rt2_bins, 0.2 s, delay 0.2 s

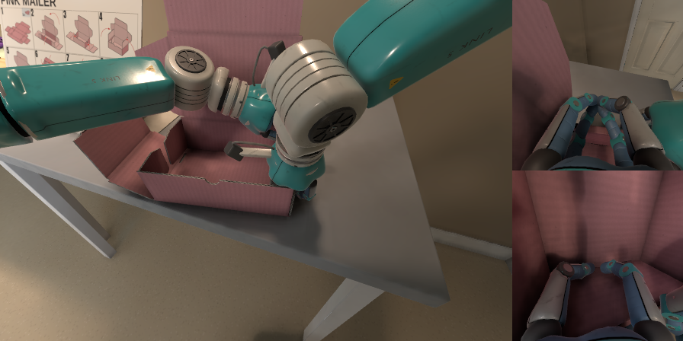R 418 -46 819, 37 -3 -93, 60 -75 27, 17, tips 0 -15 122, 15 0 123, 0 16 123, -15 0 123. L 481 -78 897, 3 -92 -39, -70 -29 65, 0, tips 0 7 122, 8 0 124, 0 -6 123, -6 0 122. Base. Head 2 44. Camera 157 4 1097, 73 3 -69, 4 -100 0

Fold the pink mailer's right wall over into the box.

0 128 128 128 128 128 128 225 128 128 128 128 128 128 128 128 128 128 128 128 128 128 128 128 128 128 255 128 129 128 129 128 128 128 127 128 128 128 128 128 128 128 128 128
